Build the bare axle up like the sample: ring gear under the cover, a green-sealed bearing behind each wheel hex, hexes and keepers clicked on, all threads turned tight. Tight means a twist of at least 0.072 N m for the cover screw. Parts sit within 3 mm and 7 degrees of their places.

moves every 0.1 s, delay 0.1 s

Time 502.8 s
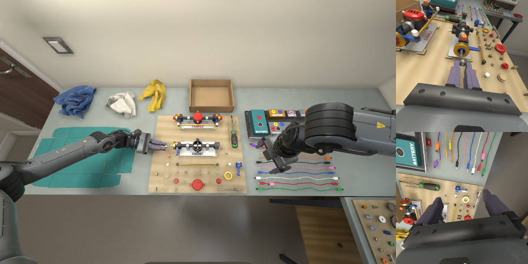C565 R566642290500600500534500406094e627546261 L462680315593536498498500400014e376599260 E500566

L502500501500499499500
hold
hold
hold
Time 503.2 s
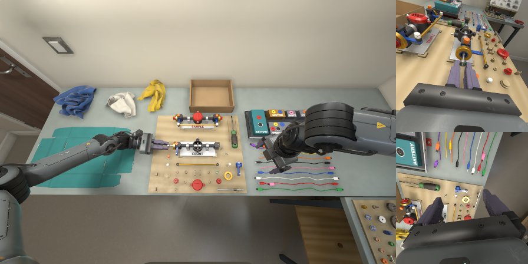C565 R566642290500600500534500406094e627546261 L463680316594534500500499400014e376599260 E500566

hold
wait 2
L504500499500501500500
L508499499500501499500
L510499500
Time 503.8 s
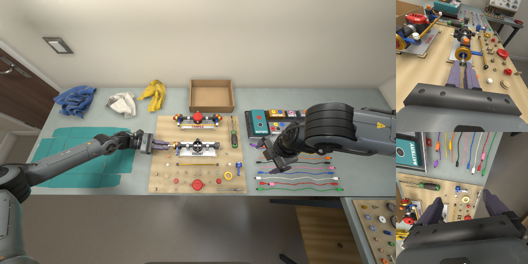C565 R566642290500600500534500406094e627546261 L465680316594534499499499400014e377600261 E500566

L509500500
L508500500
L508500500
hold
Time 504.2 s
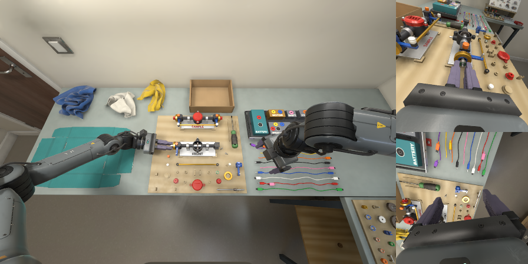C565 R566642290500600500534500406094e627546261 L468680316594534499499499400014e378600261 E500566

hold
hold
R500500500500500500470 L500500500500500500510
L500500500500500500509
hold
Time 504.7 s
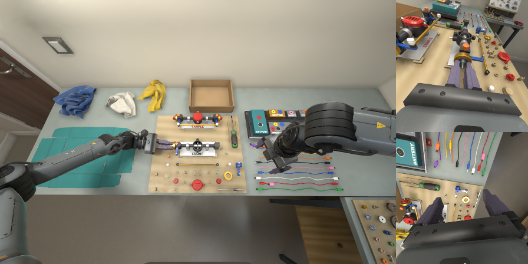C565 R566642290500600500534500406094e627546261 L469680316594534499499499400014e378601262 E500566

hold
hold
hold
hold
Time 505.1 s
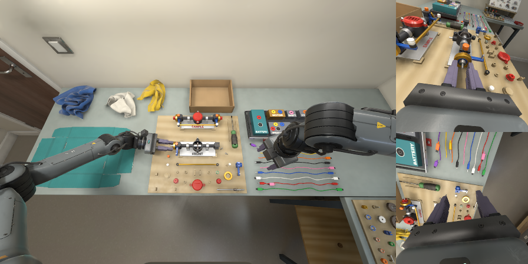C565 R566642290500600500534500406064e627546261 L469680316594534499499499400023e378601262 E500566

R495500498500494500500 L495497500
R486501496500485500500 L487492500
R477504494500477500500 L479488498500500505500
R473507492500471500500 L474486494500500512500
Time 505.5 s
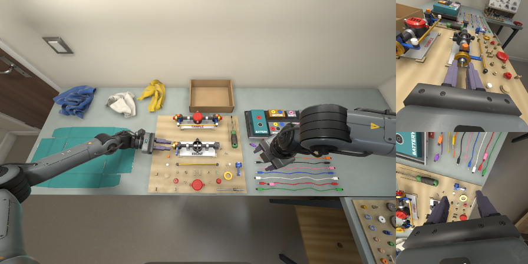C565 R562643289500600500548500412064e625545264 L465678315594535499499499400023e377599261 E500566

R472510491500468501500 L469484488500500520500
R472511491500468501500e476498521 L464481483500500527500
R472512491500469500500 L462479479500501531500
R472513492500468500500 L461478477500501532500
